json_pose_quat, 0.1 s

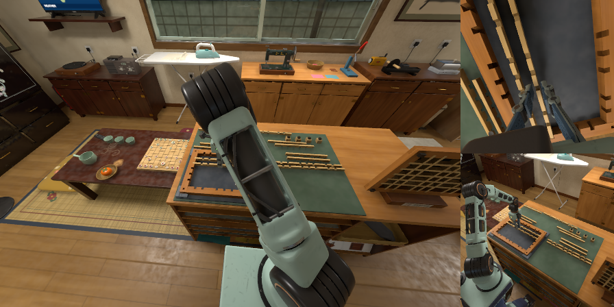R 507 238 58, 0 0 -100, -100 0 0, 20. Base. Head 5 48. Camera -1 142 695, 67 6 -74, 9 -100 0
{"arm": {"position": [0.507, 0.238, 0.058], "rotation": [0.003, 0.708, -0.706, 0.000], "gripper": 0.020}, "base": [0.000, 0.000, 0.000], "head": [0.087, 0.833]}

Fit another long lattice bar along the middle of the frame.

{"arm": {"position": [0.510, 0.236, 0.073], "rotation": [0.002, 0.707, -0.707, 0.000]}, "head": [0.088, 0.833]}
